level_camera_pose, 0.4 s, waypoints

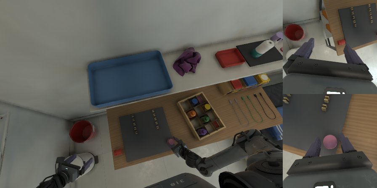R 231 972 -15, -37 80 48, 79 0 61, 59. L -336 755 -104, 20 87 46, 97 -12 -20, 94. Base. Head -17 69. Camera 1036, 0 93 36, 100 0 0
R558743246463580548579500561059 L416689224520587546597488480094 B500500500 E500500

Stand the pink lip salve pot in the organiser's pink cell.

R558743246464580548579500561037
